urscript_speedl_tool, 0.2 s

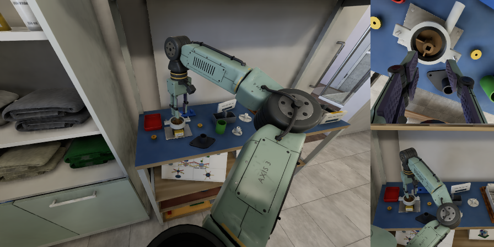R -23 316 483, 0 100 -1, 79 0 62, 40. Camera 452, 0 63 78, 100 0 0

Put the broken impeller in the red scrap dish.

speedl(in_tool([0.065, -0.024, 0.009, 0.00, 0.00, 0.00]), a=5)
rq_move(169)
